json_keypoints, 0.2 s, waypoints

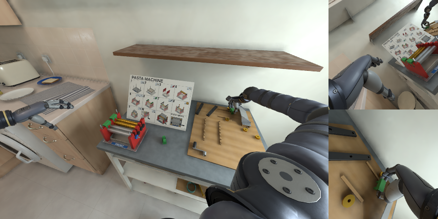R 367 -797 49, -12 -17 -98, 81 -58 0, 35, tips 15 21 124, 24 71 125, 6 72 125, -9 41 58, -21 41 52. L 703 140 194, 19 -54 -82, -27 78 -57, 96, tips 15 12 123, 21 -106 124, 4 -106 125, -13 -107 122, -28 -104 102. Base. Head -33 39. Camera 122 -48 546, 65 -43 -63, -55 -84 0
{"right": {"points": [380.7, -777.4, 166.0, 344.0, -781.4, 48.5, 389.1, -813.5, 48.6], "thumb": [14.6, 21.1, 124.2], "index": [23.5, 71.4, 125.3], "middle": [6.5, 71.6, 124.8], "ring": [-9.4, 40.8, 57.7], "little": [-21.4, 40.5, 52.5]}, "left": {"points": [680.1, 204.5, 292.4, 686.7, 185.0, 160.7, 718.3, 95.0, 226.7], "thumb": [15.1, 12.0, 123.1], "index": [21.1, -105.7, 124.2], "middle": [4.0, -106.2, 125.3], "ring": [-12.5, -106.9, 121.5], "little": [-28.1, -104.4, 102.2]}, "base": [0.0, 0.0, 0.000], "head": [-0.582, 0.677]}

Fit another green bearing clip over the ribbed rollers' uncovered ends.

{"right": {"points": [382.1, -777.2, 179.8, 350.6, -785.0, 62.5, 383.6, -808.4, 62.2], "thumb": [15.6, 33.7, 121.8], "index": [22.9, 63.8, 123.4], "middle": [6.3, 65.3, 123.0], "ring": [-10.4, 41.8, 56.7], "little": [-21.1, 40.6, 52.3]}, "left": {"points": [679.8, 204.9, 292.6, 686.4, 185.4, 161.0, 718.0, 95.4, 227.0]}, "base": [-0.1, 0.0, 0.000], "head": [-0.580, 0.677]}
